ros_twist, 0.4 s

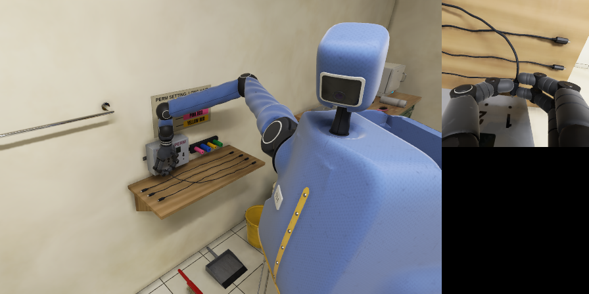R 491 -780 963, 3 -4 -100, 77 64 0, 5, tips 0 -14 158, 15 13 159, -15 12 161. Base. Camera 418 520 1778, -15 -88 -45, -99 15 3

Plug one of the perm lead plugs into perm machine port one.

twist: {linear: {x: 0.028, y: -0.049, z: -0.002}, angular: {x: 0.01, y: 0.00, z: 0.12}}
gripper: {position: 0.000}
thumb: {thumb_x: 0.000, thumb_y: 0.000, thumb_z: 0.000}
index: {index_x: 0.000, index_y: 0.000, index_z: 0.000}
middle: {middle_x: 0.000, middle_y: 0.000, middle_z: 0.000}
cmd_vel: {linear: {x: 0.000, y: 0.000}, angular: {z: 0.000}}
